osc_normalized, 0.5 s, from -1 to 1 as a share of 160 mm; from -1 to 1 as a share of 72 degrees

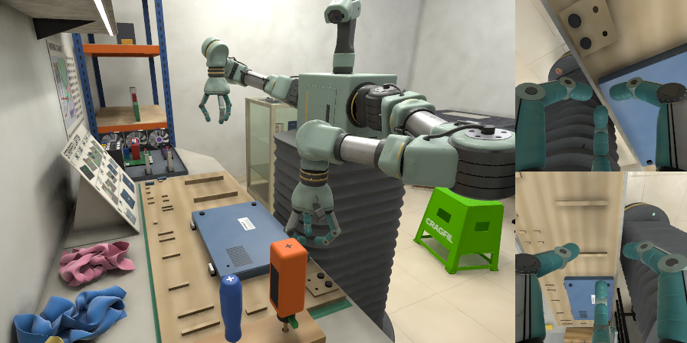R 351 -291 277, 0 0 -100, -86 52 0, 60, tips 0 -38 146, 33 19 147, -33 19 147. L 311 298 80, 0 -1 -100, 100 9 0, 24, tips 0 20 132, 17 -10 132, -17 -10 132. Base. Camera 659 809 467, -37 -87 -33, -92 39 0

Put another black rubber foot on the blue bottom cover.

[0.002, 0.002, 0.000, 0.000, 0.000, 0.000, 0.16, 0.000, 0.000, 0.000, 0.000, 0.000, 0.000, 0.000, 0.000, 0.000, -0.009, 0.222, 0.004, 0.002, 0.000, 0.079, 0.67, 0.000, 0.000, 0.000, 0.000, 0.000, 0.000, 0.000, 0.000, 0.000, 0.000, 0.000, 0.000]
